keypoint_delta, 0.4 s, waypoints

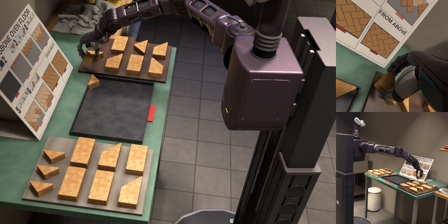R -222 996 1450, 0 100 0, -95 0 31, 39, tips 12 11 105, 21 62 105, 4 63 105, -8 34 49, -18 33 44. Base. Camera 1876, 5 65 76, 100 -8 0

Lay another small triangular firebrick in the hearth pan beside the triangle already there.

R507500442488500526512500476t501512499i499495499m500493498r500501499l500501499 B500500500
